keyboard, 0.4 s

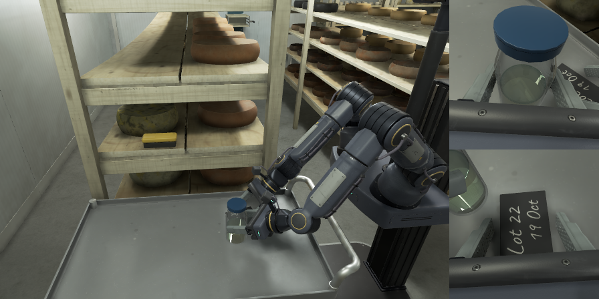R 64 704 799, -68 69 -24, -34 0 94, 80. L 38 651 697, -79 43 45, 49 0 87, 68. Camera 1569, 0 49 87, 100 0 0

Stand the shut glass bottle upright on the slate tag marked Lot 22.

R> d2 r21 L> x10
